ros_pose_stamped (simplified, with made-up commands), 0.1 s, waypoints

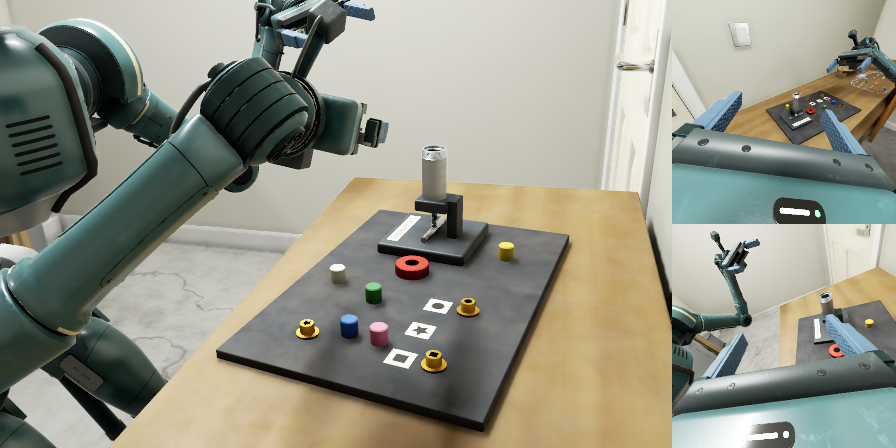R 501 -110 221, 5 96 -26, 97 -11 -20, 110. L 452 294 269, 66 -75 -8, -73 -63 -27, 110. Base. Camera 631 -758 380, -17 91 -39, 98 16 -6
right_pose: {position: {x: 0.5011, y: -0.1102, z: 0.2213}, orientation: {x: -0.631, y: -0.484, z: -0.394, w: 0.461}}
right_gripper: {position: 0.1100}
left_pose: {position: {x: 0.4516, y: 0.2941, z: 0.2689}, orientation: {x: 0.623, y: -0.388, z: 0.652, w: 0.193}}
left_gripper: {position: 0.1100}
base: {forward: 0.0000, left: 0.0000, turn_left: 0.000}

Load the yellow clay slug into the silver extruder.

right_pose: {position: {x: 0.5620, y: -0.1028, z: 0.2087}, orientation: {x: -0.709, y: -0.480, z: -0.366, w: 0.364}}
left_pose: {position: {x: 0.4516, y: 0.2941, z: 0.2686}, orientation: {x: 0.623, y: -0.388, z: 0.652, w: 0.193}}
